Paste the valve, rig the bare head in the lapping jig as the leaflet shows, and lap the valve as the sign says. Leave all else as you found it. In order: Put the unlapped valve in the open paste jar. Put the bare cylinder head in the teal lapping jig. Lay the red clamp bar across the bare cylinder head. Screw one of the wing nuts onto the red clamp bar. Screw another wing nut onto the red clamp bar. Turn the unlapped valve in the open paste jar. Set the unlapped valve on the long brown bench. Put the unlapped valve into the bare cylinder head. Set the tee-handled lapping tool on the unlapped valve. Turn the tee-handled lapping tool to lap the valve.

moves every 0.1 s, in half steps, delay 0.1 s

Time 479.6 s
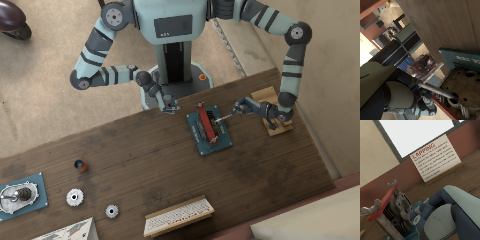C572 R492806362597517483483500401000t517537567i515540604m505537562r492534555e391784387 L547797352409529471524480405000t512449597i519463603m504473596r491463547e598734402

L505500528408528469500
L507506529392534463500
L512512524390534461500
L515518519390534461500
L516520515390536461500e539514583
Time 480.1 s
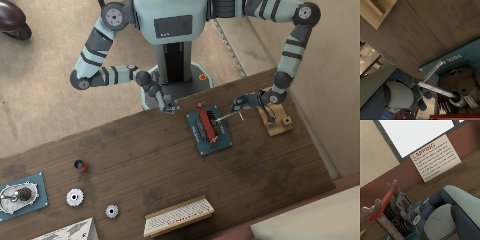C572 R492806362597516484483500401000t517537567i515540604m505537562r492534555e391784387 L546799356409529470485410459000t513448597i519463603m504473596r491464547e604723418

L519522512390534461500e540540587
L520522505390534461500e538562585
L519520502392532463500
L520518497396530464500
L521514493401528467500
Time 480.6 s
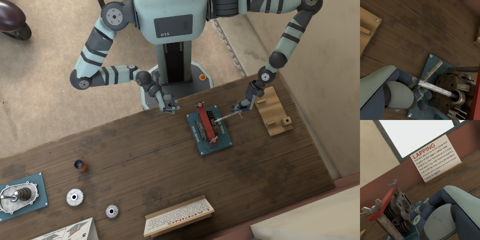C572 R492806362597517483483500401000t517537567i515540604m505537562r492534555e391784387 L548803356409529470460421547000t513448597i519463603m504473596r491464546e612734434

L520512491406526468500
L522508488407524467500
L521504486408524469500
L521498485402528469500
L517490487395530466500
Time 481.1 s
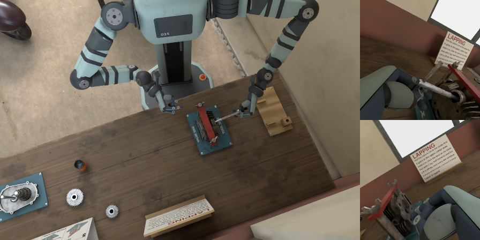C572 R492806362597517483483500401000t517537567i515540604m505537562r492534555e391784387 L549805352409530470467494594000t513449597i519463603m504473596r491463546e613744434

L514488497447514484500
L509488510528488512500
Re500500500 L506488517579472528500e523460591
L505490519593468533500
L504490516593468533500
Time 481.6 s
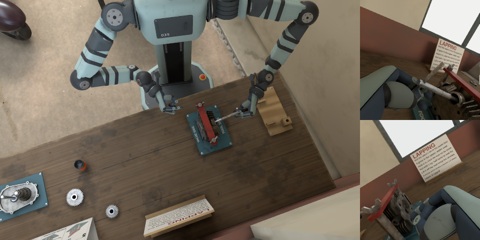C572 R492806362597517483483500401000t517537567i515540604m505537562r492534555e391784387 L549804352410530470466492594000t512449597i519463603m504473596r491463546e612745432

L502490510595466534500
L504490507599466533500
L506488507605466534500
L507486504610462535500
L509486502612460536500
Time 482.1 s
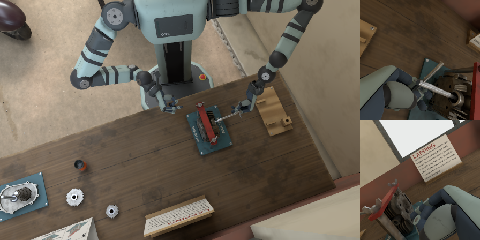C572 R492806362597517483483500401000t517537567i515540604m505537562r492534555e391784387 L548802355409529471462412529000t512449597i519463603m504474596r491463546e610729431

L510486500612460536500
L512488497614462536500
L511490495614462536500
L513492495612462536500
L515494492612462536500
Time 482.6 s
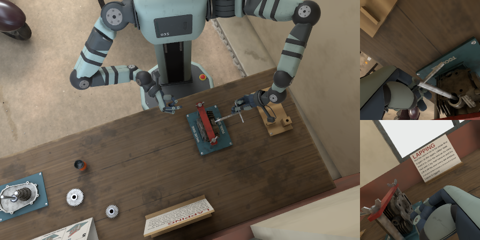C572 R492806362597517483483500401000t517537567i515540604m505537562r492534555e391784387 L547798354409529471494420441000t512449597i519463603m504474596r491463547e602722414

L515494492614462536500
L513494495610464535500
L514498499574476523500
L514500505533488510500
hold
